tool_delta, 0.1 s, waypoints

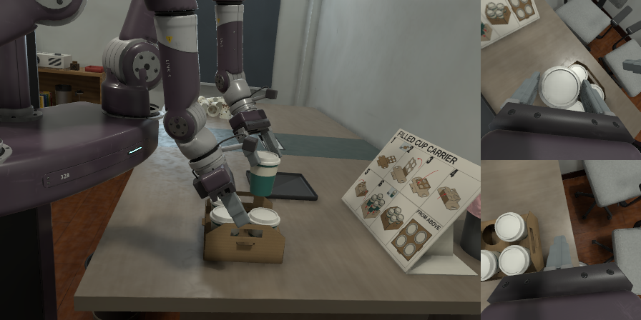R 37 341 668, 55 84 -1, 7 -6 -100, 0. L 92 278 888, 48 77 -42, -65 -1 -76, 78. Base. Camera 493, 3 31 95, 99 -10 0

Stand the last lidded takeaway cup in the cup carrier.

R499500500500500499500 L454500555500501499497 B500500500
